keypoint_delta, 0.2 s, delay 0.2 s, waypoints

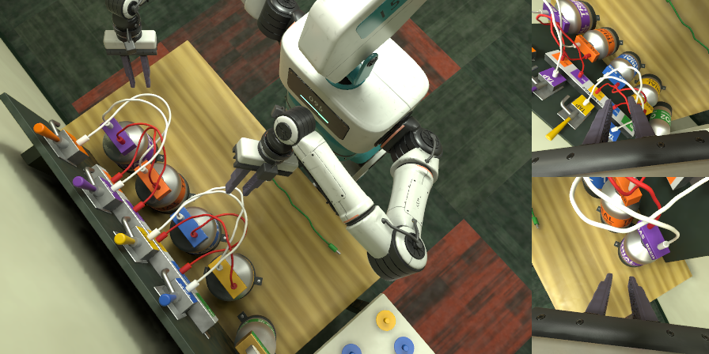R -369 1086 547, -9 94 -33, -99 -13 -8, 32. L -64 919 192, -46 84 -28, 88 46 -4, 32. Base. Camera 1354, 0 97 23, 100 0 0

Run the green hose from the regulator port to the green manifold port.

R574541486528505544532515521 L561548480553510506547526483 B501500500
